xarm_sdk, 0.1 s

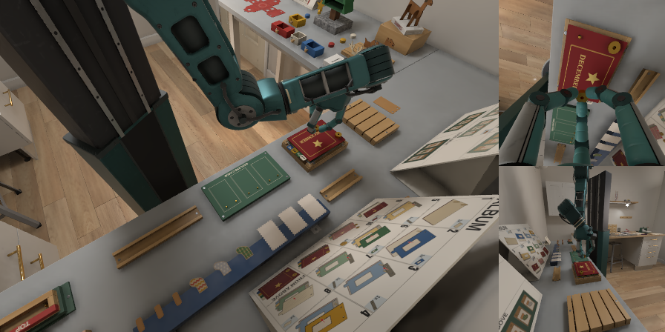R 301 281 105, -9 -5 -99, 73 -68 -3, 14, tips 0 -15 152, 14 8 152, -13 8 152. Base. Camera 367 -233 607, -28 50 -82, 88 47 -1
arm.set_servo_cartesian([300.9, 280.9, 105.4, -178.4, 5.6, 47.4])
arm.set_gripper_position(82)
arm.move_thumb(0.0, -15.5, 151.7)
arm.move_index(13.7, 7.9, 152.3)
arm.move_middle(-13.0, 7.5, 151.9)
base.move(0.0, 0.0, 0.0)

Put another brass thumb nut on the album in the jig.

arm.set_servo_cartesian([309.2, 319.5, 94.3, -179.2, 2.5, 63.4])
arm.set_gripper_position(1)
arm.move_thumb(0.0, -8.5, 148.5)
arm.move_index(3.3, 1.3, 147.0)
arm.move_middle(-3.1, 2.1, 146.7)
base.move(0.1, 0.0, 0.0)
